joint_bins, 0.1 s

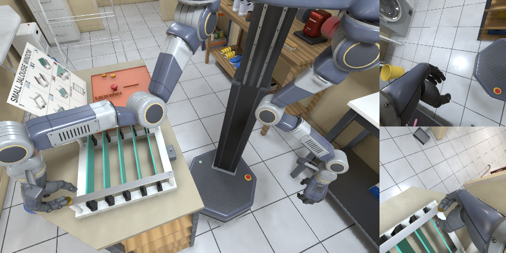R joints 16 59 20 45 -17 -93 -3, 580 -413 1002, -41 21 -89, 79 -41 -46, 26, tips 15 26 124, 23 66 125, 6 68 125, -10 41 66, -21 39 60. L joints 87 -20 -9 85 10 -63 -82, 150 349 706, -42 0 -91, -91 0 42, 38, tips 15 -20 124, 21 -73 125, 4 -74 125, -12 -74 122, -28 -76 110. Torso joints 704. Base. Camera 650 -25 1547, -61 -21 -77, -34 94 1

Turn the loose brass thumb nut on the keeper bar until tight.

124 127 132 130 119 126 171 87 128 128 128 128 128 128 128 128 128 128 128 128 128 128 128 128 128 128 128 128 128 128 102 128 128 128 128 128 128 128 128 128 128 128 128 128 128 128 128 128 128 128
